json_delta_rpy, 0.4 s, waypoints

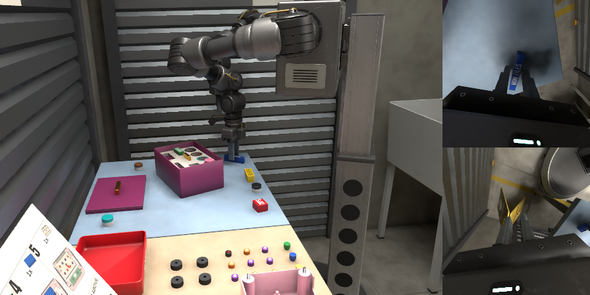R 461 -280 132, 0 0 -100, -84 54 0, 19. L 323 -12 25, 0 0 -100, -18 -98 0, 26. Base. Camera -83 1327 553, 30 -89 -33, -95 -32 -2

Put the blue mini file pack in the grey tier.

{"right": {"position": {"x": -0.1, "y": -0.1, "z": -0.1}, "rotation": {"roll": 0.0, "pitch": -0.1, "yaw": 0.0}}, "left": {"position": {"x": -0.7, "y": -0.2, "z": -2.9}, "rotation": {"roll": 0.0, "pitch": -0.2, "yaw": 0.0}, "grip": 0.16}}
